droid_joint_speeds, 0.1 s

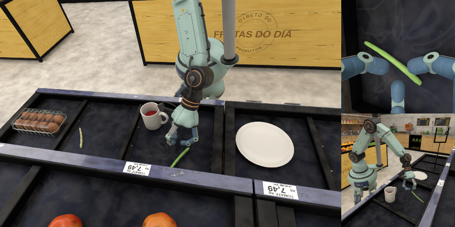R joints -57 31 103 -65 32 -83, 373 445 62, 50 11 -86, -84 -18 -51, 26, tips 0 -21 132, 18 10 133, -18 10 133. Torso joints 176. Camera 554 787 657, -30 -59 -74, -83 55 -10

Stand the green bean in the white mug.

[-0.01, 0.02, 0.00, -0.04, -0.01, 0.05, 0.81, 0.000, 0.000, 0.000, 0.000, 0.000, 0.000, 0.000, 0.000, 0.000, 0.000]
